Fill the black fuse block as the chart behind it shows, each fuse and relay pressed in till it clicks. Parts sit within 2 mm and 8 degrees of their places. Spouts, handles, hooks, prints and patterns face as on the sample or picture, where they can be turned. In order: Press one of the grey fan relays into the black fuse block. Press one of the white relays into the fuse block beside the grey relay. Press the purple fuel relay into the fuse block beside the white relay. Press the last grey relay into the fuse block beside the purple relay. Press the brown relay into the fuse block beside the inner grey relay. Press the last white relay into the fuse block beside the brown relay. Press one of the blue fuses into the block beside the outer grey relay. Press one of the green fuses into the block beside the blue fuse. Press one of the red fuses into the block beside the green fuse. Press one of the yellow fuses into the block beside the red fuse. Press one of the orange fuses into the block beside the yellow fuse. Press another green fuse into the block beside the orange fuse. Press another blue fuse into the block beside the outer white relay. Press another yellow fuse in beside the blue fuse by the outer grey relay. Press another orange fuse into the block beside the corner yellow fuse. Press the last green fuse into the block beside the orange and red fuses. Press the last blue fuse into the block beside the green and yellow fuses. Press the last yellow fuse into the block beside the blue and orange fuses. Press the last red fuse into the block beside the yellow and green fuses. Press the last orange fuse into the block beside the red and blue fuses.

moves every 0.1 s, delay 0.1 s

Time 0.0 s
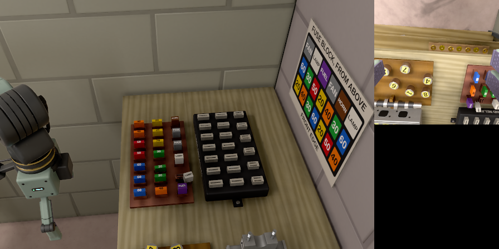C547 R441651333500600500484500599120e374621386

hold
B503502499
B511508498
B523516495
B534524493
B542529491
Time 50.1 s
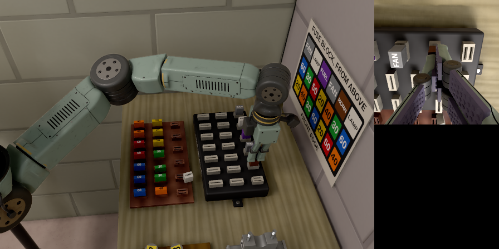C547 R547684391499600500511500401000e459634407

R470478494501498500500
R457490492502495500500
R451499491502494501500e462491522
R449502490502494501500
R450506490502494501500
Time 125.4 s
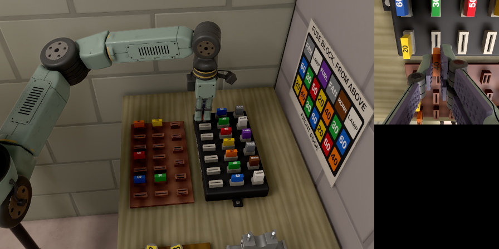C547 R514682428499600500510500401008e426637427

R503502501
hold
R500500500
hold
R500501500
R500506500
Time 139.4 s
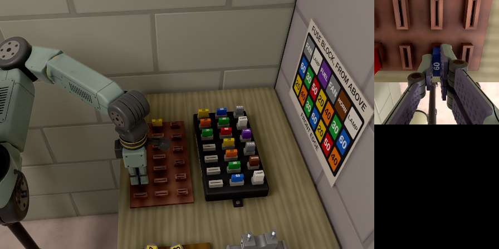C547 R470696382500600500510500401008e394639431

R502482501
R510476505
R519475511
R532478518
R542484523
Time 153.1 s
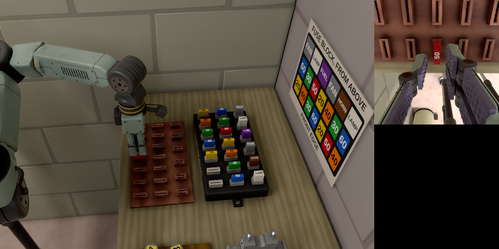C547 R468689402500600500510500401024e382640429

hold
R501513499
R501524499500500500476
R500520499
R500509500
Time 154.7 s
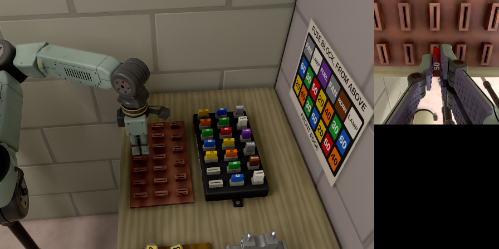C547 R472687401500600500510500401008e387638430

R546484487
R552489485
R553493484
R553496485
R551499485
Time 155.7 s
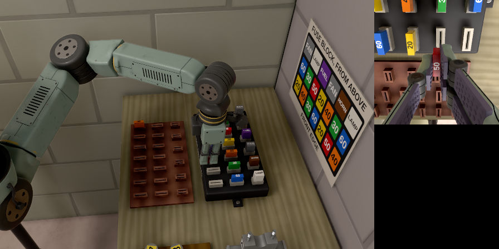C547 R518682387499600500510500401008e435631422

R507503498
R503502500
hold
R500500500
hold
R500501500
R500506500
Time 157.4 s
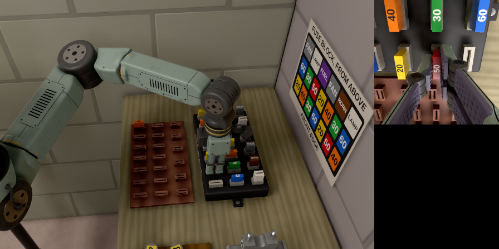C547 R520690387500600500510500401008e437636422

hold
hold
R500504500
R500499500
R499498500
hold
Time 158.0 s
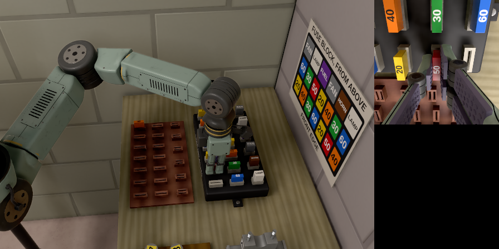C547 R520690387500600500510500401008e437635422

hold
R500498499500500500516
hold
hold
hold
hold
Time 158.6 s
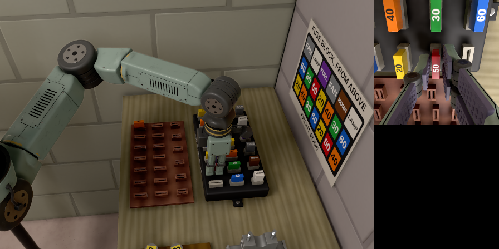C547 R520690386500600500510500401023e437635422

hold
R500495501
R500487501
R497476502
R493467505
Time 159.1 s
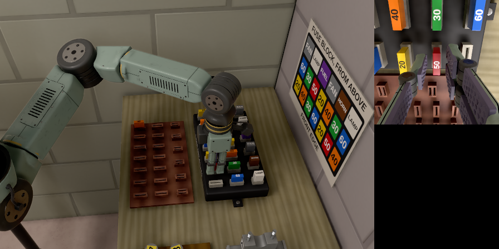C547 R519684387500600500510500401024e436633422

R484471514e484490503
R471485524e469498511
R461496533e457503515
R457500536e453505514
R457501535
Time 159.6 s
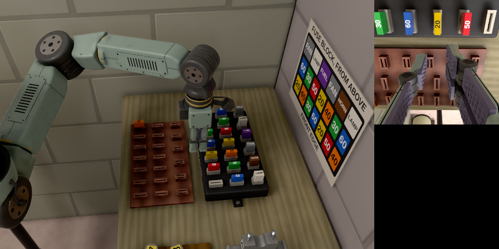C547 R504676400500600500511500401024e419631427

R458502535
R458503535
R457505535
R458507535
R459509534
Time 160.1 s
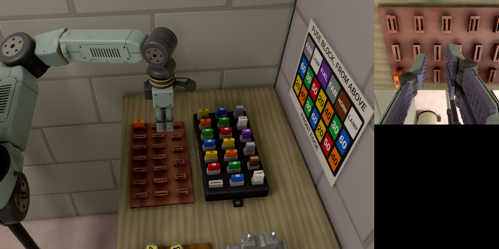C547 R482679419501600500510500401024e394636430

R461512532
R465515529e465504494
R473516522e473496492
R482515515e481497494
R490513509
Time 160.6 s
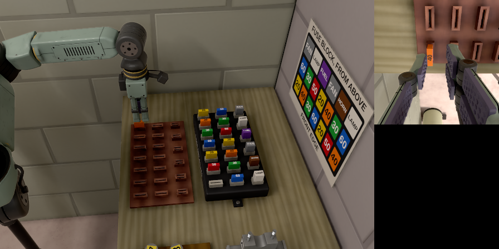C547 R466686432500600500510500401024e376638427

R495509504
R498505501
hold
hold
hold
R501513500
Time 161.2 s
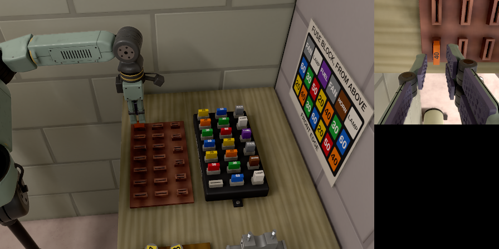C547 R464688433500600500510500401024e375640427

R501524500500500500476
R501521500
R500509500
R500502500
hold
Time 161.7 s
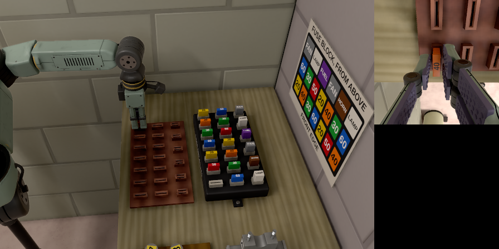C547 R465696433500600500510500401009e375643428

hold
hold
hold
R500499500
R500491500
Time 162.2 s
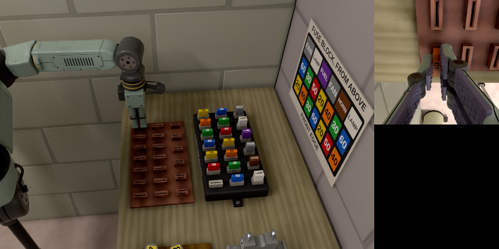C547 R465695433500600500510500401008e375643428

R501481499
R508474492
R517472483
R528476472
R536481465
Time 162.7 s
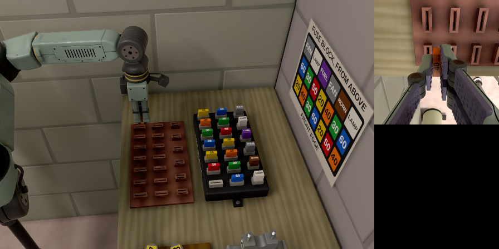C547 R471683426500600500510500401008e382636428

R538487462
R540489459
R540492460
R541495460
R541497460
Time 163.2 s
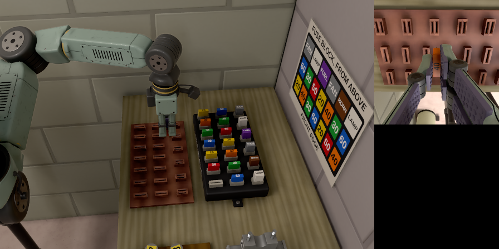C547 R492678405499600500510500401008e406628427

R540498460
R540499459
R540500460e550504489
R537502464e548514490
R531505469e541512489
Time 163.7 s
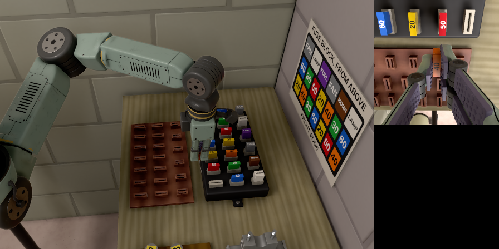C547 R513678384499600500510500401008e432629422

R523508477
R515509485
R508508492
R504506497
R501503500
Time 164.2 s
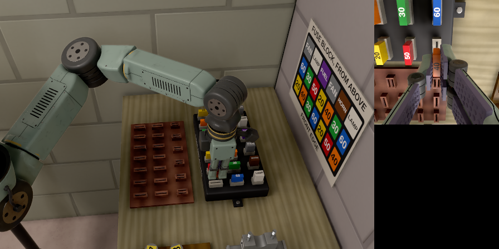C547 R521682376500600500510500401008e441631418

hold
R499500500
hold
R500501500
R500507500
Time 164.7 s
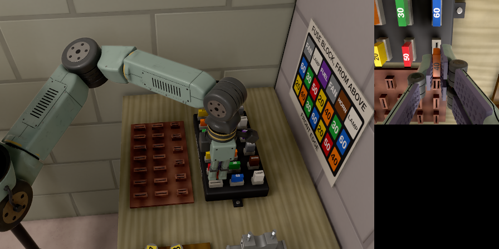C547 R520682376500600500510500401008e441631419

R500513500
R500515500
R500513500
R500513500
R500513500
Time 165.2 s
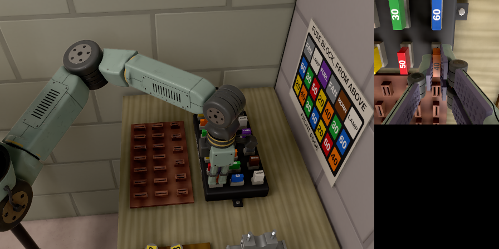C547 R521688376501600500511500401008e441634419

R500513500
R500513500
R500514500
R500512500
hold
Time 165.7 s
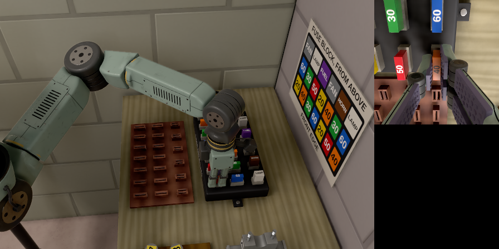C547 R521690376501600500511500401008e442635420

hold
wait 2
R500504500
R500500500
R499499500
hold
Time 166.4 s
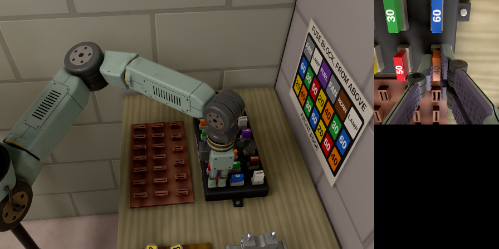C547 R521690376500600500511500401008e441635420

R499498500500501501500
hold
R499498499500500501500
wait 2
R499499500500500500516
hold
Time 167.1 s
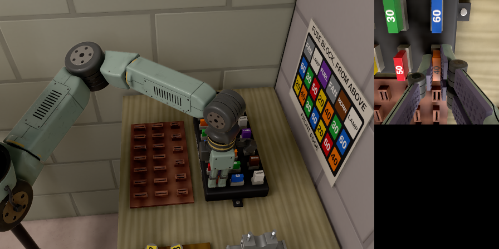C547 R521690376500600500510500401008e441635420

hold
hold
hold
hold
R500498500
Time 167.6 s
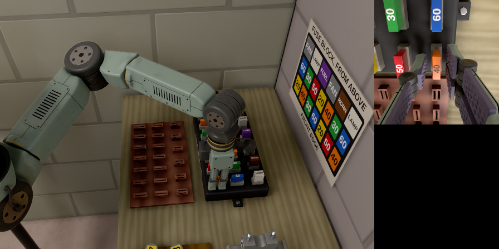C547 R520690376500600500510500401024e441635420

R500491500
R500482499
R496474497
R489469494500500501540
R477469488500500501540
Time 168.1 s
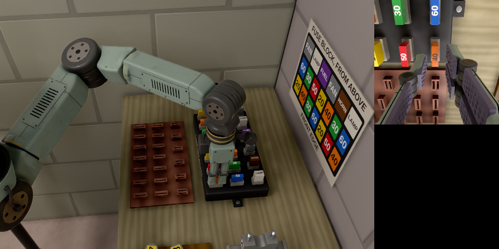C547 R518680375500600500510500401024e440629419

R467474481500500500540
R461479477500500500540
R459483476500500500540
R457486475500500501540e484500506
R457488476499500501540e490509508
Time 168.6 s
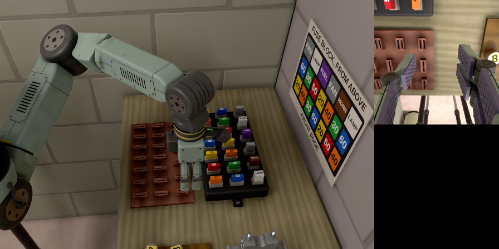C547 R498669364501600501510501401062e429623420

R461491478499500501540e490504506
R465493480500500501540e489496502
R473495484500500501540
R481496489
R490498494
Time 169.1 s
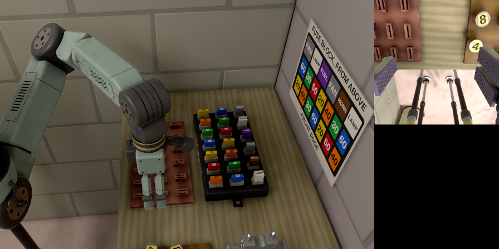C547 R481665354500600500510500401110e424623422

hold
hold
hold
hold
hold
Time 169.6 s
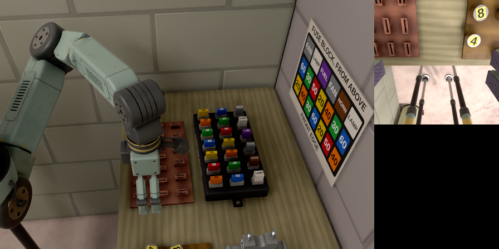C547 R481665354500600500510500401120e424622422

hold
hold
hold
hold
hold
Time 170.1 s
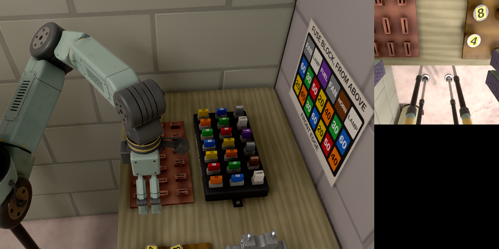C547 R481665354500600500510500401120e424623422

done
